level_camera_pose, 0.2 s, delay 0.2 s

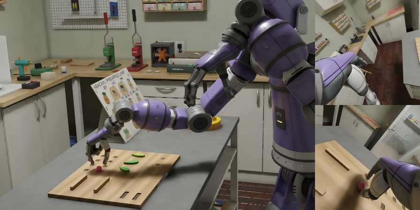R -249 655 1652, 0 100 0, -98 0 18, 18, tips 15 23 124, 15 71 126, 7 43 74, -10 41 65. L 117 288 1125, 0 100 0, 93 0 37, 96, tips 15 12 123, 21 -106 124, 4 -106 125, -13 -107 122. Base. Camera 1569, -1 26 97, 100 4 0
R438664663500600500402500518018t500500500i500500500m500500500r500500500 L529572531500600500593500537096t500500500i500500500m500500500r500500500 B500500500

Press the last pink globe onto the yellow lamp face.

R438669662500600500402500518019r500500499
